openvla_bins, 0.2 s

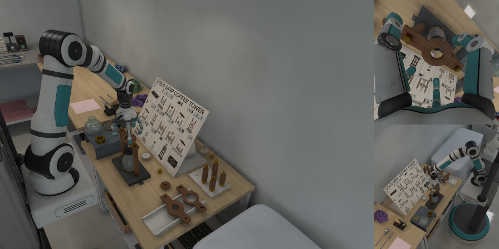R -307 34 1297, -7 84 54, -31 -53 79, 155, tips 0 -99 142, 58 -19 147, 57 78 144, -36 49 147, -58 -19 147. Base. Camera 1012, 6 -84 -54

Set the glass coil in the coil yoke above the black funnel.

119 124 133 128 128 128 219 128 142 131 124 129 128 123 121 130 131 125 128 132 129 128 128 128 128
